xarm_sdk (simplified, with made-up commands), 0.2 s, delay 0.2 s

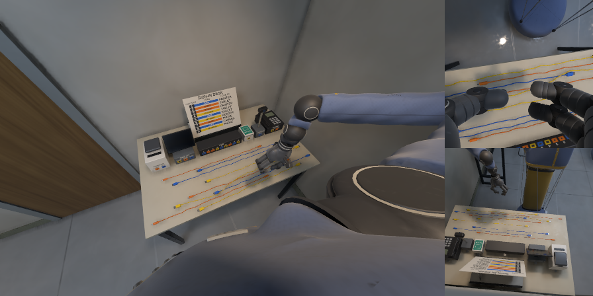R 386 -397 268, 1 17 -99, 18 97 17, 26, tips 0 -25 159, 15 24 160, -15 23 160. Base. Camera 123 -39 937, 57 -23 -79, -38 -92 0
arm.set_servo_cartesian([385.7, -396.7, 268.2, 170.4, -1.1, 169.7])
arm.set_gripper_position(143)
arm.move_thumb(0.0, -24.7, 158.7)
arm.move_index(15.2, 23.5, 159.6)
arm.move_middle(-15.2, 23.5, 159.6)
base.move(0.0, 0.0, 0.0)

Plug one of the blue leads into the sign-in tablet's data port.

arm.set_servo_cartesian([393.5, -392.4, 270.1, 172.0, -0.6, 172.4])
arm.set_gripper_position(141)
arm.move_thumb(0.0, -24.2, 158.3)
arm.move_index(15.2, 23.6, 159.5)
arm.move_middle(-15.2, 23.6, 159.5)
